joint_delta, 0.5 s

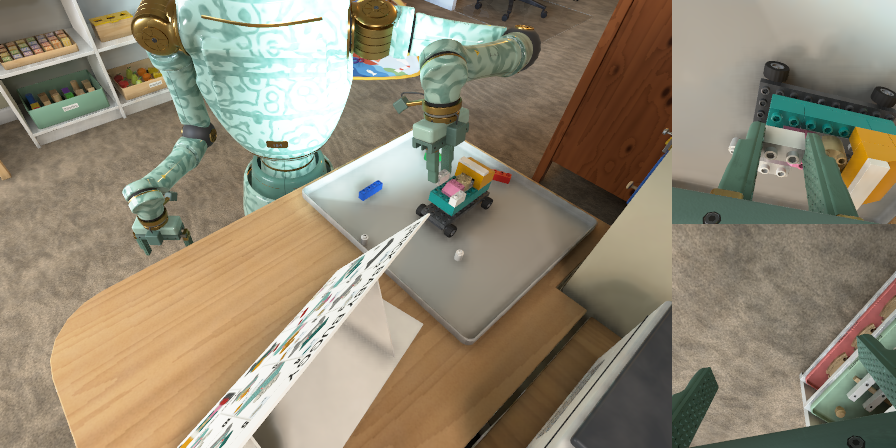R joints 5 -2 11 110 137 124 125, 372 -294 559, 0 0 -100, 0 100 0, 110. L joints 91 82 -63 133 128 -125 135, 425 374 905, 16 14 -98, -66 75 0, 30. Torso joints 184. Base. Camera 1057 169 1440, -67 0 -74, -2 100 1

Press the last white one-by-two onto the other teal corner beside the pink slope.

L464505490505445548470489 B500500500
